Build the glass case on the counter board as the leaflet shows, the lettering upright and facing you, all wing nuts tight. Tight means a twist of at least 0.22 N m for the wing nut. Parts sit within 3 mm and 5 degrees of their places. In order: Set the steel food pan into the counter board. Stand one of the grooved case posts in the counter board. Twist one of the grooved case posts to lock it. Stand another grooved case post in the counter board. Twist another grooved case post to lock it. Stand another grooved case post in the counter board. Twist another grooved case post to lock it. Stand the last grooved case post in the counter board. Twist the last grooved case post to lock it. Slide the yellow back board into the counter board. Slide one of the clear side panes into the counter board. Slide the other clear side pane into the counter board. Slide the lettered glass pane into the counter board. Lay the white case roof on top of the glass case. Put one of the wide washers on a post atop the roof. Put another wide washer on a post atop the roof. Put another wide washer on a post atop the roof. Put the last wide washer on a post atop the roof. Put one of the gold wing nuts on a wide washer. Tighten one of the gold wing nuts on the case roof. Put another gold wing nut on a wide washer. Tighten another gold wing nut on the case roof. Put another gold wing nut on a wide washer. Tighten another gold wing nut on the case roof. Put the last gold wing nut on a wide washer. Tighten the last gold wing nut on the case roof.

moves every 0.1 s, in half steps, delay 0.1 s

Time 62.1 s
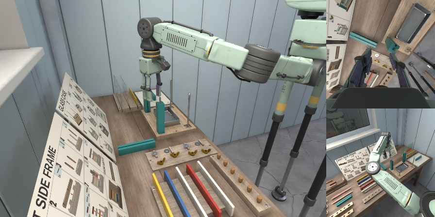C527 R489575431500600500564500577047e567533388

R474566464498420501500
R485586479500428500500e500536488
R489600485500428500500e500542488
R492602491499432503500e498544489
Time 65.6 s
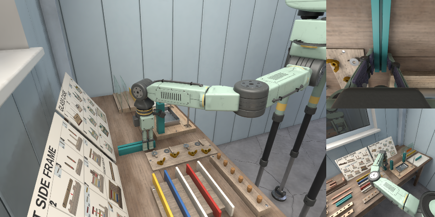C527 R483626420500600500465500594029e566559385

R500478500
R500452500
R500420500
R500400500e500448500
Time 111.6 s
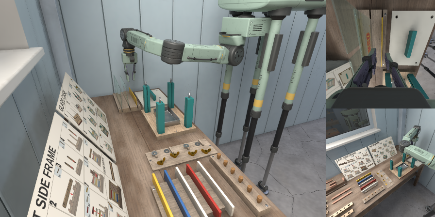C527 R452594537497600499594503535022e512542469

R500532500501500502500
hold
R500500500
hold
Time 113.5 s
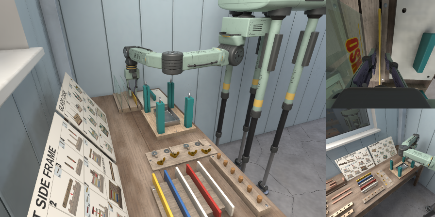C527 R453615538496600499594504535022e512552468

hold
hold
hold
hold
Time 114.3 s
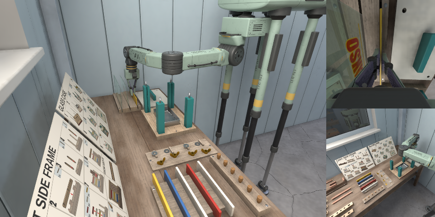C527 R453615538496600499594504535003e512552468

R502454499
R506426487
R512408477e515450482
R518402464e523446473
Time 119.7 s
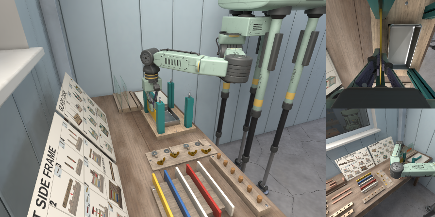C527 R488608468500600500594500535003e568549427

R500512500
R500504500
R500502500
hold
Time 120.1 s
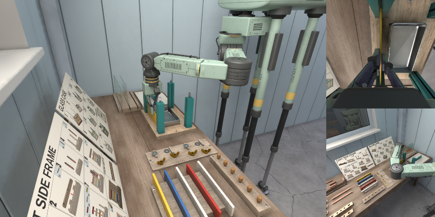C527 R488611468500600500594500535003e568551427

hold
R500502500500500500516
hold
hold
hold
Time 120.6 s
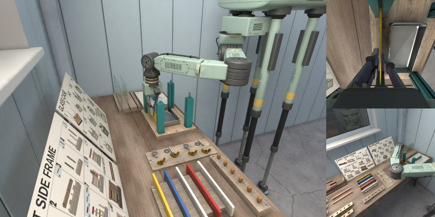C527 R488611468500600500594500535013e568551427

hold
hold
hold
hold
R500478500
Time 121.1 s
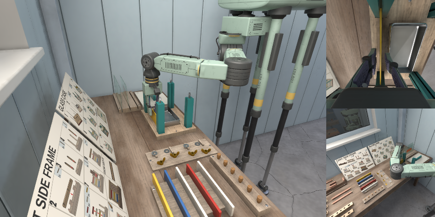C527 R488611468500600500594500535022e569551427

R500454500
R500426500e498460504
R497406502e492450507
R487400510e479448512
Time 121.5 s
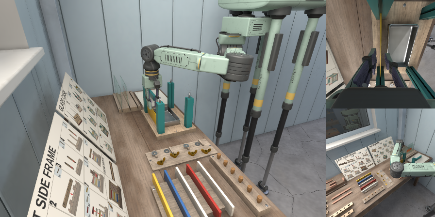C527 R488603468500600500594500535022e569546427

R475408521e466450517
R459424538e445456525
R446438550e427464533
R433452560e417468541
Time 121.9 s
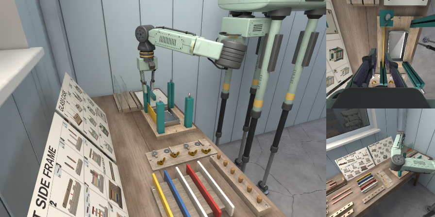C527 R481582474500600500594500535022e562536430

R429464565e414474548
R426476568e415480552
R423486570e415488557
R425496569e420496558
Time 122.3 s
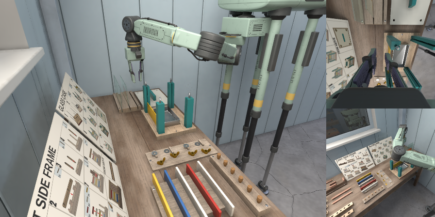C527 R466575487501600500594500535022e544530440

R425502569e423498563
R419508572e422498573
R416510574
R421514571
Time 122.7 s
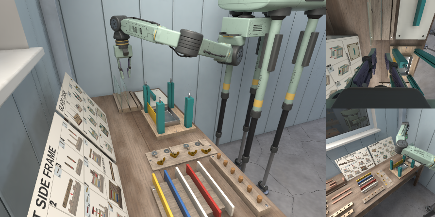C527 R450575502501600500594499535022e527529453

R429520565
R451532543
R476538519e483512519
R494528501e496506500
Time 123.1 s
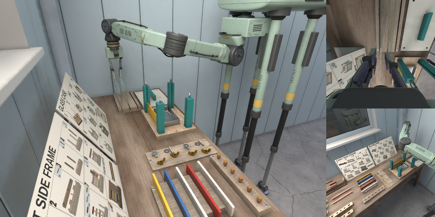C527 R437580514501600500594499535022e514533468

hold
R500502500
hold
hold
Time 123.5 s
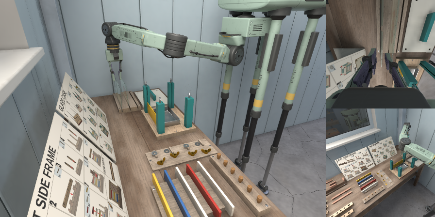C527 R437582514500600500594500535022e514533468

hold
hold
R500516500
R498534501
R498550501
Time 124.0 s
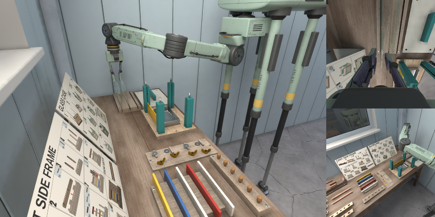C527 R437584514500600500594500535022e514534468

R498554501
R500544500
R500526500
R500510500
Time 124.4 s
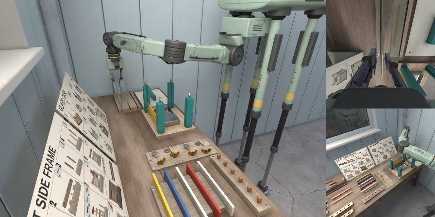C527 R436593514500600500594500535022e513540467

hold
hold
R500500500500500500478
hold
hold
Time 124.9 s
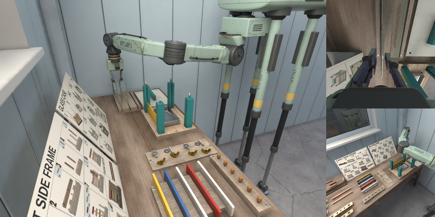C527 R437595514500600500594500535020e513541467

hold
hold
hold
hold
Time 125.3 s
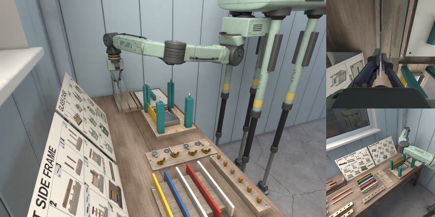C527 R437595514500600500594500535004e513541467

hold
hold
hold
R500478500e500480504
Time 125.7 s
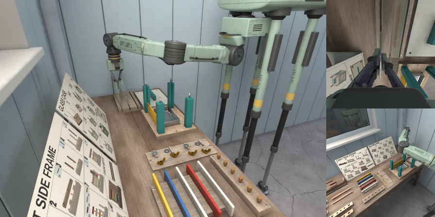C527 R437595514500600500594500535003e513541467

R500452500
R500420500
R500400500
R500388500e500448523
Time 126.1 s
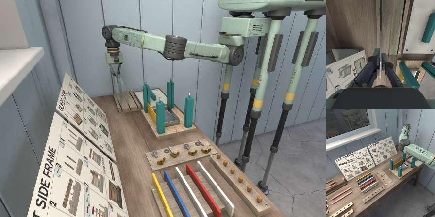C527 R436583514500600500594500535003e514536468

R501386502e502444527
R502392499500502500500e503444529
R501398495500504500500e503452529
R505412488500508500500e506458522
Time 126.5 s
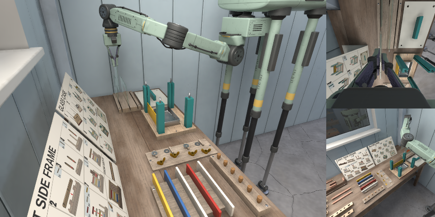C527 R437560513500600500594500534003e514525473

R509424476500514500500e511464510
R520440456500526500500e520472486
R529450435500538500500e530480464
R536470412500550500500e538492443
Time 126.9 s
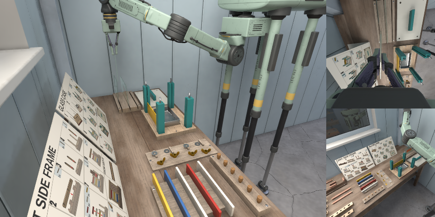C527 R440545507500600500598500520003e516517475

R538488399500558500500e544504433
R539500392499558498500e546510432
R535500394499556498500e545508442
R531498399500552500500
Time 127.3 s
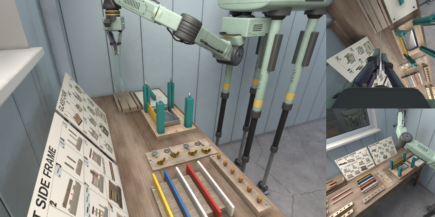C527 R448543486500600500598500480003e526517461

R532498400500548500500
R540500402499546498500
R551500413499546498500e555506452
R562498432498542501500e569492451
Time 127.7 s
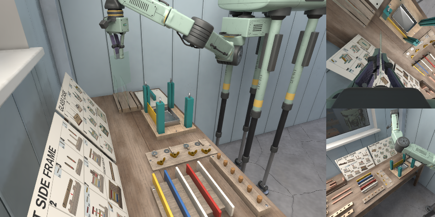C527 R456543465500600500585500447003e535520451

R573498446500536500500e580484454
R583498459500532500500e582492454
R592498467499530498500e585502455
R602498476501530497500e598490461
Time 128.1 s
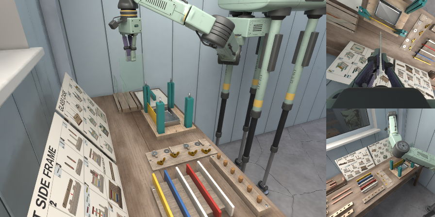C527 R472543454499600500568500427003e551518441

R607498482501530497500e606488468
R609498485502528499500e601502471
R609498485502528499500e605502478
R611498484501528497500e610496487
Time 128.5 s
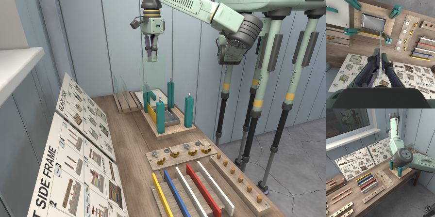C527 R491543451499600499553500415003e572518433

R606498487501526497500e599504491
R578508491501520497500e572514493
R547516493501512497500e548506500
R519514496e524498502
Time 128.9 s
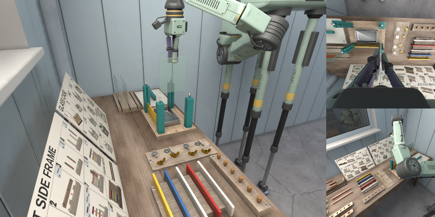C527 R512543449499600499537500407003e593519431

Re508496502
hold
R498498501
hold
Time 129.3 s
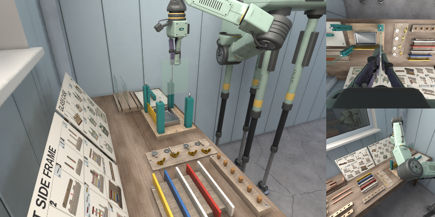C527 R514545448500600500535500406003e596519431

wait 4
R502508499
R503518501
R503526501
R500528500
